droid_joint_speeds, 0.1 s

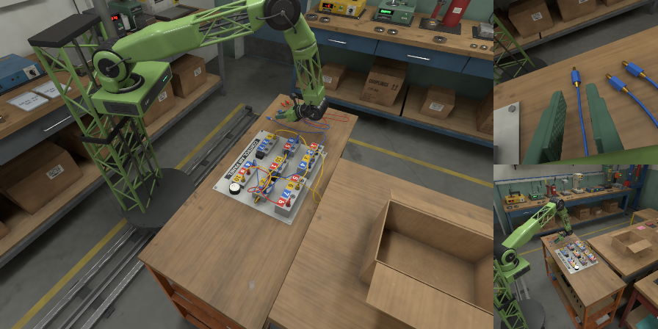R joints -7 70 91 30 74 12, 736 206 45, -74 39 -55, 46 89 0, 26. Torso joints 816. Base. Camera 768 -945 883, -12 67 -73, 99 17 0

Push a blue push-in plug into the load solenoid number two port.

[-0.03, 0.00, 0.05, 0.03, -0.04, -0.01, 0.75, 0.000, 0.000, 0.000, 0.00]
